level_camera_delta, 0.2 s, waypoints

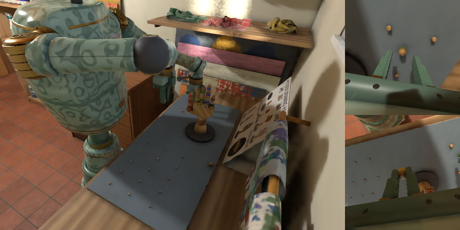R -19 441 745, 0 100 0, 47 -1 88, 15. L 131 553 903, 0 100 0, 47 0 88, 41. Base. Camera 617, 2 58 82, 100 -4 0

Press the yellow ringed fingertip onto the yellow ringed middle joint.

R536462498500501501486 L500500499500500500500 B500500501
